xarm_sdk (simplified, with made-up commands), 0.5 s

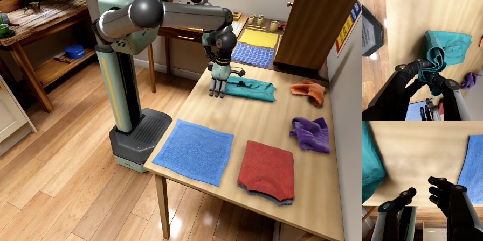R 580 -197 910, -1 0 -100, 9 -100 0, 26, tips 0 -23 145, 23 20 147, 0 21 147, -23 21 147. L 505 11 949, 32 3 -95, 94 9 33, 0, tips 0 9 144, 23 10 141, 0 -9 149, -23 10 142. Base. Camera 737 -1001 1508, -28 66 -70, 92 39 1
right.set_servo_cartesian([579.8, -196.5, 909.8, -180.0, 0.6, 5.3])
right.set_gripper_position(176)
right.move_thumb(0.0, -22.8, 145.1)
right.move_index(23.0, 20.5, 146.8)
right.move_middle(0.0, 21.0, 146.7)
right.move_ring(-23.0, 21.4, 146.7)
left.set_servo_cartesian([505.0, 10.8, 948.8, 161.0, 0.0, 95.3])
left.set_gripper_position(0)
left.move_thumb(0.0, 8.6, 143.6)
left.move_index(23.0, 10.3, 141.1)
left.move_middle(0.0, -8.8, 149.4)
left.move_ring(-23.0, 10.4, 141.7)
base.move(0.0, 0.0, 0.0)

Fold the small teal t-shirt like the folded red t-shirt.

right.set_servo_cartesian([579.3, -196.8, 910.0, -180.0, 0.6, 5.3])
right.move_thumb(0.0, -23.3, 145.5)
right.move_index(23.0, 20.8, 146.9)
right.move_middle(0.0, 21.7, 146.6)
right.move_ring(-23.0, 21.5, 146.7)
left.set_servo_cartesian([512.1, 11.0, 951.6, 162.1, 0.1, 95.3])
left.set_gripper_position(3)
left.move_thumb(0.0, -9.8, 133.2)
left.move_index(23.0, 10.1, 141.1)
left.move_middle(0.0, 11.9, 139.9)
left.move_ring(-23.0, 11.0, 141.3)
